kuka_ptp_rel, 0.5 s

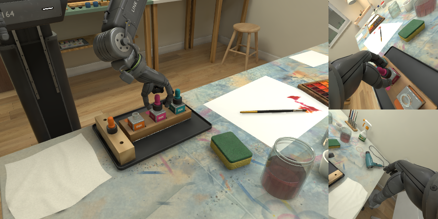R joints 126 38 -112 100 85 -68 63, 570 -142 347, 0 0 -100, 100 0 0, 81, tips 13 -10 103, 18 89 104, 3 90 105, -11 90 102, -24 88 86. L joints 101 13 -131 81 82 -81 141, 573 155 82, 0 0 -100, -31 -95 0, 35, tips 13 -16 104, 20 -64 105, 5 -63 105, -8 -34 55, -18 -33 50. Torso joints 672. Base. Camera 1001 -169 442, -64 52 -57, 63 77 -1

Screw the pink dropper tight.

L: PTP_REL {A1 0.04, A2 -0.08, A3 -0.10, A4 -0.04, A5 0.10, A6 0.07, A7 -0.01}
L: GRIP(16.4)
L: SET_thumb({thumb_x 0.2, thumb_y -10.7, thumb_z 0.0})
L: SET_index({index_x 0.0, index_y 12.2, index_z 0.0})
L: SET_middle({middle_x 0.0, middle_y 11.0, middle_z 0.0})
